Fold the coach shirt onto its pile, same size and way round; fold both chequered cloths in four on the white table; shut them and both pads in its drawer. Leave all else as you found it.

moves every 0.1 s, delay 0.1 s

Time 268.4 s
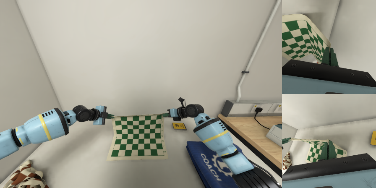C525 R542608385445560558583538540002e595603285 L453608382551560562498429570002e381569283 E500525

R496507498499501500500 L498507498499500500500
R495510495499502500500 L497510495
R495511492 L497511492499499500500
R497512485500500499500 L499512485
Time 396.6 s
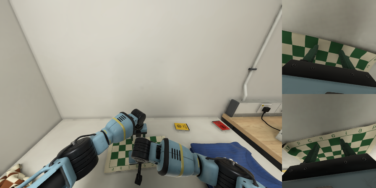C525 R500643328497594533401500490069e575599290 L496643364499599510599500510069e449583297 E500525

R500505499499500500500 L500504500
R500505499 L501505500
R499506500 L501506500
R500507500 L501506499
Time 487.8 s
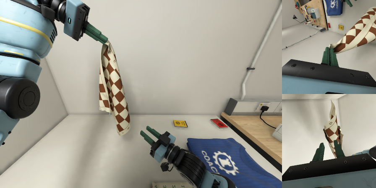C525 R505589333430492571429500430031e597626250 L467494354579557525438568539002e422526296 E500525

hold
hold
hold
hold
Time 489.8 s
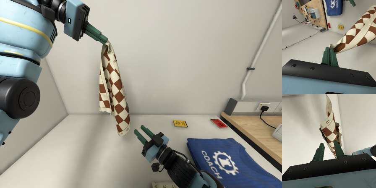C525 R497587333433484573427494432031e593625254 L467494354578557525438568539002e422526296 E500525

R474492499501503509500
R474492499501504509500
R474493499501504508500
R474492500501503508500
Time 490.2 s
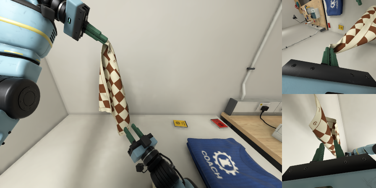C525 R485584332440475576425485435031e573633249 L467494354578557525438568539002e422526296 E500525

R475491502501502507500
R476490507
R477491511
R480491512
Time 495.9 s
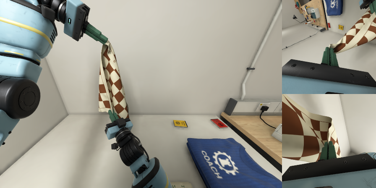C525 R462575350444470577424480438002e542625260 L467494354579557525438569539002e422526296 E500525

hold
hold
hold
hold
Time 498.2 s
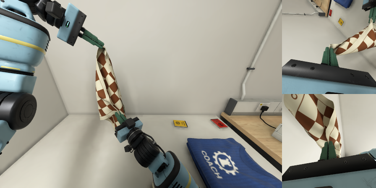C525 R472573345436479574425496434002e566621271 L462498357570555545441580493002e414536297 E500525

R513498498499499495500 L493508504493486494500
R513497501498499496500 L491509504494486494500
R514496503497499496500 L490510504494487494500
R515496504497498496500 L491511504494487493500
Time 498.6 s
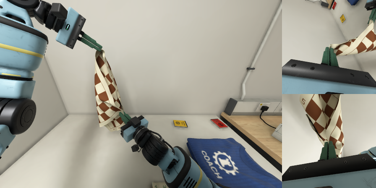C525 R478572344433486573426500433002e578614277 L458502359563555555453583471002e410542297 E500525

R515496504497498496500 L491512504494486493500
R515496504497499496500 L491511503494486494500
R515495503497499497500 L490511503494487494500
R515495503496499497500 L490511504494487493500
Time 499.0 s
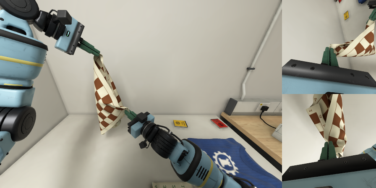C525 R485570346431493572427501431002e587608280 L454507361556554562469584455002e408548297 E500525

R515495504496499497500 L490512504494486493500
R515495504497499496500 L490512504494486493500
R515496504497498496500 L491511504494487494500
R515495504499498494500 L492511503495488494500
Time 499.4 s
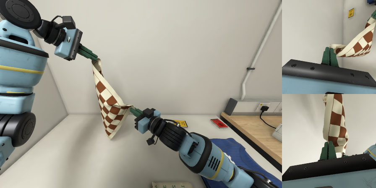C525 R491568347430499572428500430002e593602282 L450511362550554567485582445002e406551297 E500525

R513494505501498492500 L493510502496489494500
R510493506503497489500 L493509503496492495500
R508492506506496487500e519463509 L495507503497494496500e496504498
R508492506507496486500 L496507503497495496500
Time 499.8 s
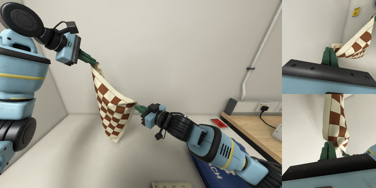C525 R496565349428507570431509428002e601591285 L447515364544555571501579438002e405555296 E500525

R508492507507496486500 L496507502497495496500
R508491507507496485500 L496506502497495496500
R509491507507496485500 L496507502498495496500
R509491507507496486500 L496507502498495495500
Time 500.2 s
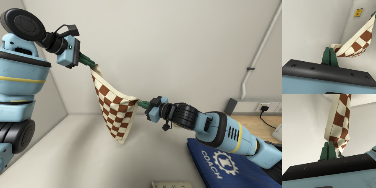C525 R500561352427514566439530427002e607576288 L445518365541556572510575435002e404557296 E500525

R509491507507496486500 L496507502497495495500
R509491507507496485500 L496507503497495496500
R509491507507496485500 L496507503497495496500
R509491507507496486500 L496507502497495496500
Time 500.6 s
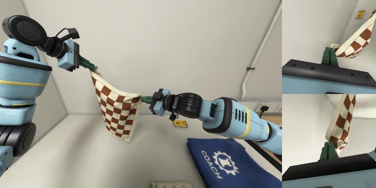C525 R504557356427524564454552428002e611559288 L443522366540556573521571433002e404560296 E500525

R509491507507496486500e503471498 L496507502498495496500
R509491506507496485500e502472497 L496507502498495496500
R509491507507496485500e500476498 L496506502497495496500
R509491507507496486500e499479498 L496506502497495496500
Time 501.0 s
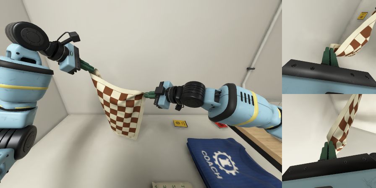C525 R507553358429532563468566431002e612550287 L442525367538557573529568433002e404562295 E500525

R509493507507496486500 L496509503497495496500
R509490507507496486500 L496506502498495495500
R509490507507496486500 L496507502498495495500
R510488508505498487500 L495507503497495495500
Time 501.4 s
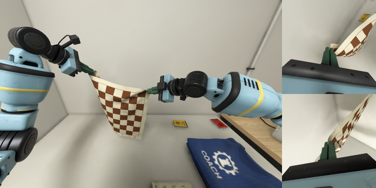C525 R511549361433539562487577438002e612542287 L440528368536557574538563432002e403565295 E500525

R510485510503500489500 L495508504496495494500
R509482512499503492500 L494508504495496492500
R508479513497505494500 L493509504494496490500
R507479512496505496500 L494508504494496490500
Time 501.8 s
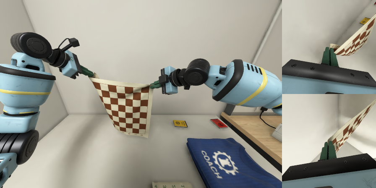C525 R515543366439547564500580440002e609536287 L438531369536558573548555432002e404567295 E500525

R507482510497505497500 L495507503495497492500
R506487508498504497500 L496505502497498495500
R505490505498502498500 L496503502498498496500
R503495503499501499500 L497502501
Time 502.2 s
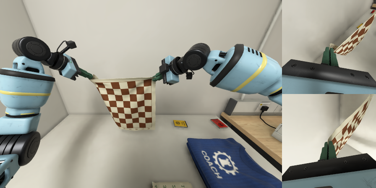C525 R518536370446554565500577437002e604530288 L436534371541559570557544431002e404569295 E500525

hold
hold
L499500500
hold
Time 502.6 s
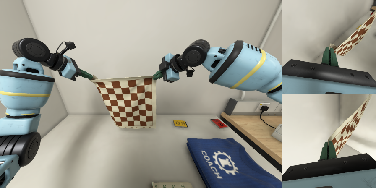C525 R518534371447555565500577436002e603529289 L435534371541558570559542431002e404569295 E500525

hold
hold
hold
hold
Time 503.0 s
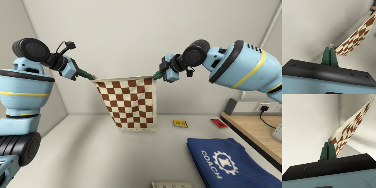C525 R518534371447555565500577436002e603529289 L435534371541558570559542431002e404569295 E500525

hold
hold
hold
hold
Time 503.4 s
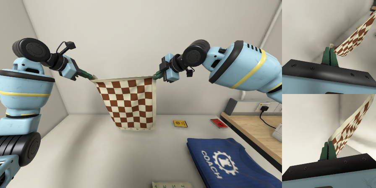C525 R518534371447555565500577436002e603529289 L435534371541558570559542431002e404569295 E500525

hold
hold
hold
hold
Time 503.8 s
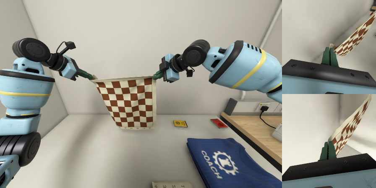C525 R518534371447555565500577436002e603529289 L435534371541558570559542431002e404569295 E500525

hold
hold
hold
hold
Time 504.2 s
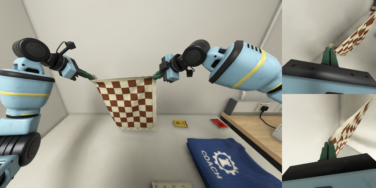C525 R518534371447555565500577436002e603529289 L435534371541558570559542431002e404569295 E500525

hold
hold
hold
hold
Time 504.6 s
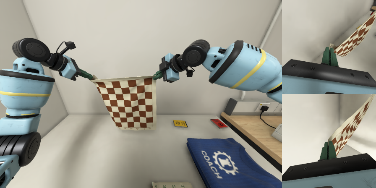C525 R518534371447555565500577436002e603529289 L435534371541558570559542431002e404569295 E500525

hold
hold
hold
hold
hold
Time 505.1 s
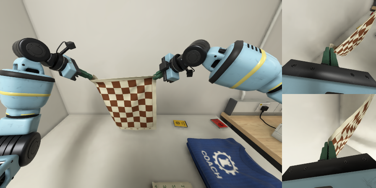C525 R518534371447555565500577436002e603529289 L435534371541558570559542431002e404569295 E500525

hold
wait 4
R501497500 L499501500499498500500
R501495500 L499501500499497498500
R500492500 L500502500499495497500
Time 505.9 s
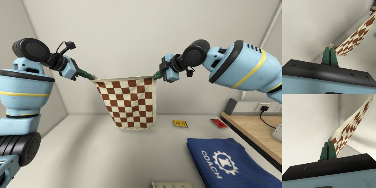C525 R518534371447555565500577436002e603529289 L435535371541559570560540431002e404570295 E500525

R500491500501500500500e499493498 L500503500498493495500
R499488500 L501503500497491494500
R499486500 L501503500496489493500
R499485499501500500500 L501503500497489493500
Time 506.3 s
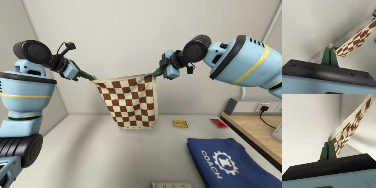C525 R518530371447554566500577436002e602527288 L436536371538558572569534436002e405571295 E500525

R499486499 L501504500497489492500
R499486500501500500500 L501504500496489492500
R499485500 L501503500496489493500
R499485500501500500500 L502503499497489493500
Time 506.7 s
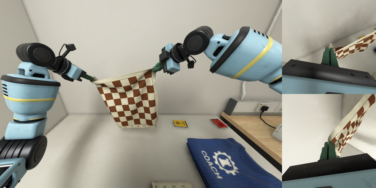C525 R517524371447554566500578437002e600524288 L436537371533558575582522447002e408574295 E500525

R499486500 L502504499497489493500e515507503
R498487500 L501504500497490493500e525508506
R499489500501500501500 L501504500497492494500e528507506
R500493500 L501503500498494496500e523505505
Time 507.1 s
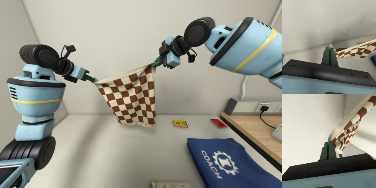C525 R517518371447553567500578438002e598522288 L437538371527558577591511460002e414576297 E500525

R500494500 L501501500499495498500
R500497500 L500501500499497499500e508501502
hold
hold
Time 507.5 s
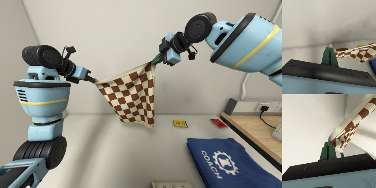C525 R517515371447552567499579438002e597521288 L437539371525559577594506466002e421578298 E500525

hold
hold
hold
hold
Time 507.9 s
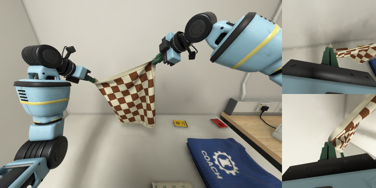C525 R517515371447552567499579438002e597521288 L437539371525559577594505466002e422578298 E500525

hold
hold
hold
hold
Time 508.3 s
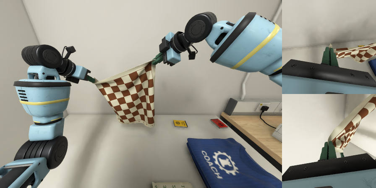C525 R517515371447552567499579438002e597521288 L437539371525559577594505466002e422578298 E500525

hold
hold
hold
hold
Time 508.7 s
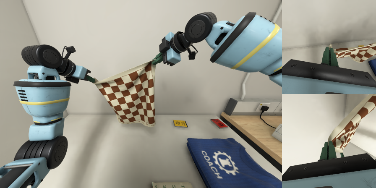C525 R517515371447552567499579438002e597521288 L437539371525559577594505466002e422578298 E500525

hold
hold
hold
hold
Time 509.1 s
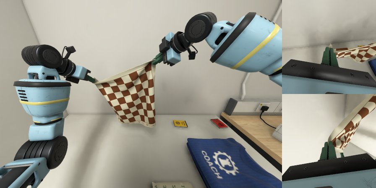C525 R517515371447552567499579438002e597521288 L437539371525559577594505466002e422578298 E500525

hold
hold
hold
hold
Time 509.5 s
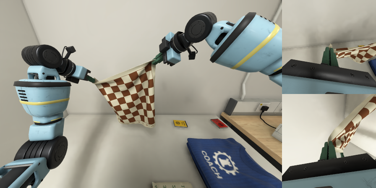C525 R517515371447552567499579438002e597521288 L437539371525559577594505466002e422578298 E500525

hold
hold
hold
hold
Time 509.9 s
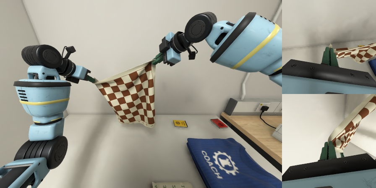C525 R517515371447552567499579438002e597521288 L437539371525559577594505466002e422578298 E500525

hold
hold
R499502500 L498499500
R498504500 L497499500
R498508500 L495498500
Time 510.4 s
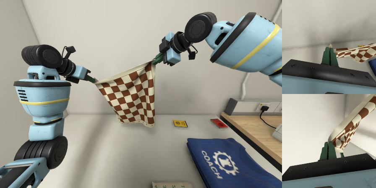C525 R516516371447552567499579438002e597521288 L437539371525559577594505466002e421578298 E500525

R498510499 L494497500500501501500
R497513499499500500500 L492496500
R496515500e501503501 L491496500
R495517500499500499500e501504501 L491496500500500501500
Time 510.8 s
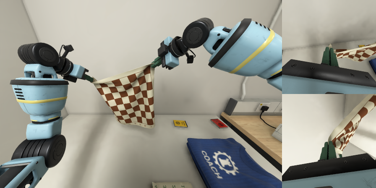C525 R515521370447553567499578438002e598523289 L434538371525559577593506465002e420576298 E500525

R495516500e501504501 L491495500501501501500
R495516500499499500500e501505502 L491496500
R496515500499499500500 L491495500
R497514500 L492496499500501501500
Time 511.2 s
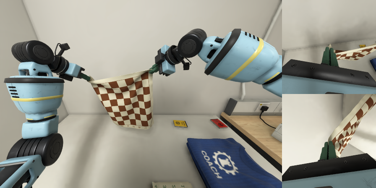C525 R513528371447554566500578437002e598525290 L430536371525559577593507464002e418574298 E500525

R497511500 L493495499
R498509499499500500500 L495497500
R498507500 L496499500
L498499500
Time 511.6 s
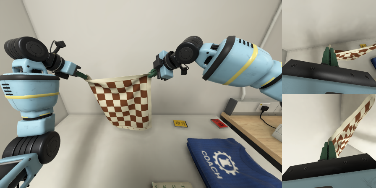C525 R512532370447554565500577436002e598526290 L428534371526559577592508463002e416573298 E500525

R500501500
hold
hold
hold
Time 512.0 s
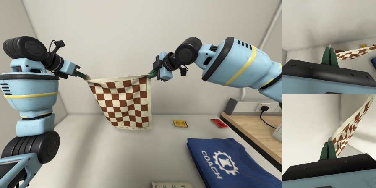C525 R511533370447554565500577436002e598527290 L427534371526559577593508463002e416573298 E500525

hold
hold
hold
hold
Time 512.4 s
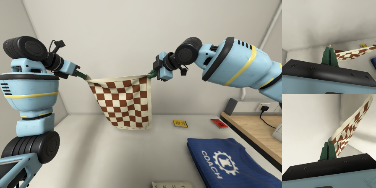C525 R511533370447554565500577436002e598527290 L427534371526559577593508463002e416573298 E500525

hold
hold
hold
hold
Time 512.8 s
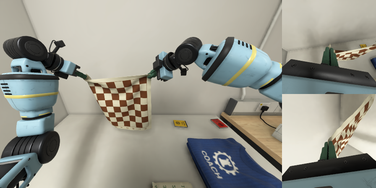C525 R511533370447554565500577436002e598527290 L428534371526559577593508463002e416573298 E500525

hold
hold
hold
R499496500 L502503500501501501500
R498491500501500499500 L504506499502503503500
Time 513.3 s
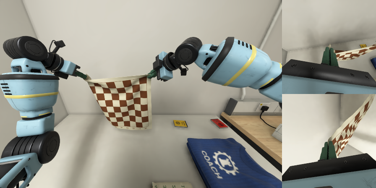C525 R511532371447554565500577436002e598526290 L428534371526558577592509462002e416573298 E500525

R496485500501501499500 L507511499503505504500
R495481501501501500500 L508514498504506504500
R494477501502501500500 L511517498505507505500
R494473501502501499500 L513519498505509506500
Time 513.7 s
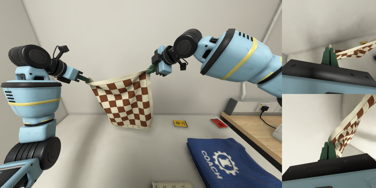C525 R509525371448554567500578437002e594523290 L431540370528556578588517456002e416580296 E500525

R492470501502501499500e484483498 L515520497506510507500
R492471501502501499500e485484497 L514521497506510506500
R493471501503501499500e485484497 L514521497506509506500
R493473502503501499500 L515522497506509507500
